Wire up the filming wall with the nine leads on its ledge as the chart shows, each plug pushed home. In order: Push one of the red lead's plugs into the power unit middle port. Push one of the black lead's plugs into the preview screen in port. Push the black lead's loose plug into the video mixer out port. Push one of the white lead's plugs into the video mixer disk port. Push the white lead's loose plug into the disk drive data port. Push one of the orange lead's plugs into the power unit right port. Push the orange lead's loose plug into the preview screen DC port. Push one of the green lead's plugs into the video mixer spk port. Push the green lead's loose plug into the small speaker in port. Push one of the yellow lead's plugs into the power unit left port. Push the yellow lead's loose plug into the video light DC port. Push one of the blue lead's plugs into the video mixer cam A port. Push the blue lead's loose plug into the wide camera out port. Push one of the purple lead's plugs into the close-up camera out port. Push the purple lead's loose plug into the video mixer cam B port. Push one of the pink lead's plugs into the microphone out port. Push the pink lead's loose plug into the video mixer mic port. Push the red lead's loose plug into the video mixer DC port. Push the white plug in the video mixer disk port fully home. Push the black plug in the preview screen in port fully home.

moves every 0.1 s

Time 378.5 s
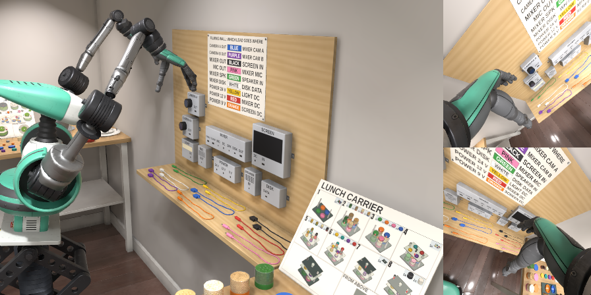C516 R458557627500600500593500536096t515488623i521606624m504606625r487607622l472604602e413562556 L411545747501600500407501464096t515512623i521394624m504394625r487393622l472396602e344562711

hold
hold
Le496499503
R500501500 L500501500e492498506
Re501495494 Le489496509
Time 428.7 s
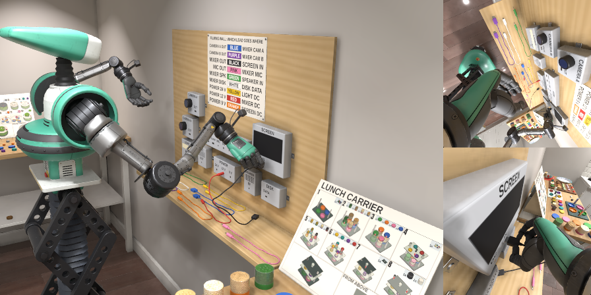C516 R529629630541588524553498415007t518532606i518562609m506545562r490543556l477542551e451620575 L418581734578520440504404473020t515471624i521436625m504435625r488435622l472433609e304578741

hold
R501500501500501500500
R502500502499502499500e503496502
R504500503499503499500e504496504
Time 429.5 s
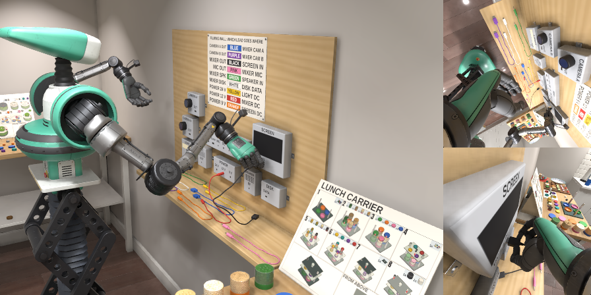C516 R530629631544588519548494412006t516532605i518562609m506545562r490543556l477542551e453618578 L418581734578520440504404473020t515471624i521436625m504435625r488435622l472433609e304578741

R507501505
R508501505
R508501506
R509501506
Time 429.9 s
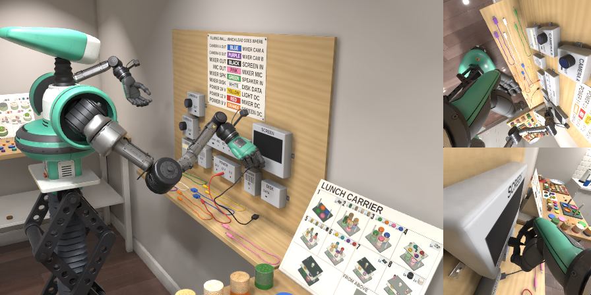C516 R531629631545588518547494412006t516532605i518562609m506545562r490543556l478542551e453618579 L418581733578520440504404473020t515471624i521436625m504435625r488435622l472433609e304578741

R508501506
hold
hold
R508501504
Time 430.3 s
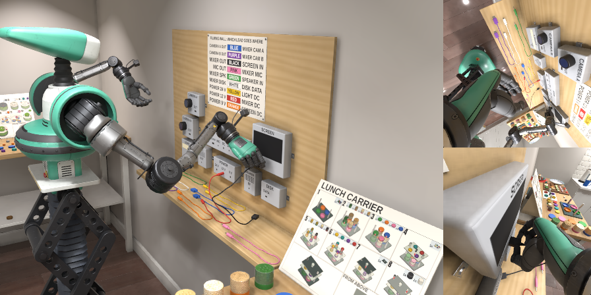C516 R531629632545588518547494412007t516532605i518562609m506545562r490543556l477542551e453618580 L418581733578520440504404473020t515471624i521436625m504435625r488435622l472433609e304578741

hold
hold
R505501503500496500500
R503501501500493501500
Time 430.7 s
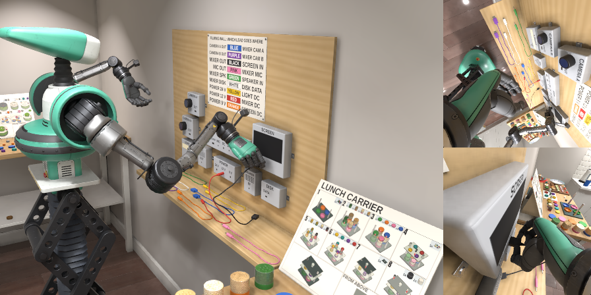C516 R531629632545588518548494412007t516532605i518562609m506545562r490543556l478542551e453618579 L418581733578520440504404473020t515471624i521436625m504435625r488435622l472433609e304578741

R500501500500491501500
R498501499500491501500t503522487
hold
hold
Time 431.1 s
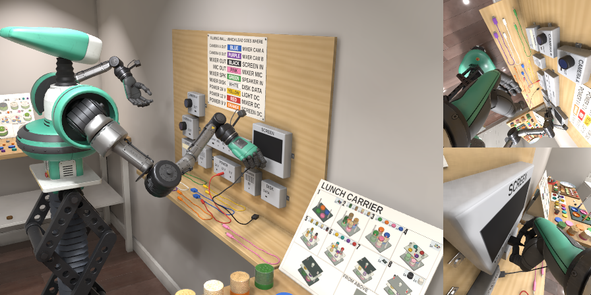C516 R531629632542588523558494418007t518532606i518562609m506545562r490543556l478542551e452619574 L419581734578520440505404473020t515471624i521436625m504435625r488435622l472433609e304578741

R499500501500499500500
hold
hold
Rt501517491i504481488
Rt500506497i501493497
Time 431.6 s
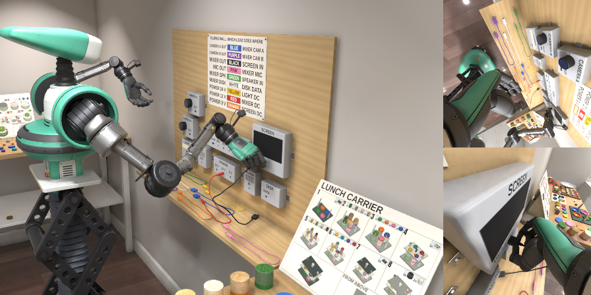C516 R531629632542588524558494419007t518532606i518562609m506545562r490543556l477542551e452619574 L419582734578520440505404473020t515471624i521436625m504435625r488435622l472433609e304578741

Rt500499500i501500500
Rt500498500i500501500
Rt500498500i500501500
Rt500497500i500502499
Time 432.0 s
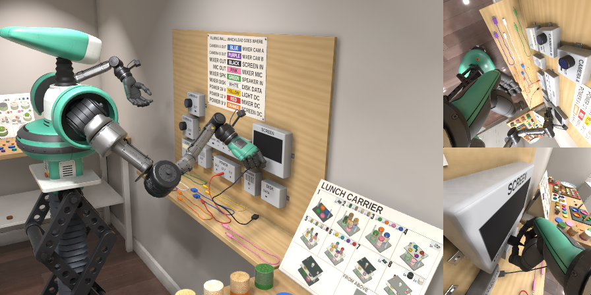C516 R530629632542588524558494419010t519530606i518564609m506545562r490543556l477542551e452619574 L419581734578520440504404473020t515471624i521436625m504435625r488435622l472433609e304578741

Rt499495500i499506499m500499502r500499502l500499501
Rt499495500i499506498m500499505r500497503l501498505
Rt499497500i499503499m500499506r500498506l501499503
Rm500500506r500500504l501499505
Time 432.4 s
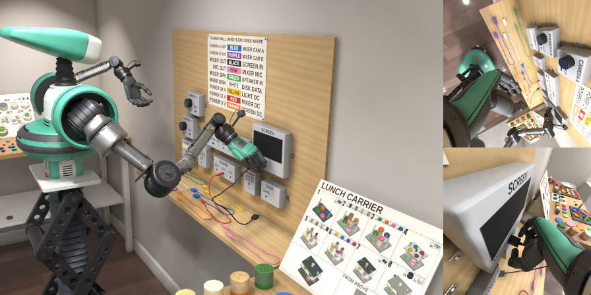C516 R530629632541588524558494419017t518525606i517570608m506544568r490540561l478541554e452619574 L419581734578520440504404473020t515471624i521436625m504435625r488435622l472433609e304578741

Ri500499500m500500506r500500503l500500503
R500500499m500500505r500500502
Rr500500502l500500502
Rr500500502
R499498500r500500502
